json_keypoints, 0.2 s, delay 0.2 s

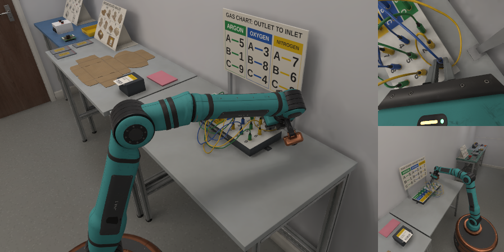R 833 -82 940, 18 55 -81, 95 -32 0, 13. Base. Camera 20 -823 1717, 41 71 -57, 83 -55 -8
{"arm": {"points": [810.9, -148.4, 1037.3, 817.1, -76.7, 939.9, 848.8, -87.2, 939.9]}, "base": [0.0, 0.0, 0.000]}

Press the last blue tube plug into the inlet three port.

{"arm": {"points": [810.0, -147.9, 1040.2, 804.4, -72.3, 942.8, 859.7, -90.6, 942.7]}}
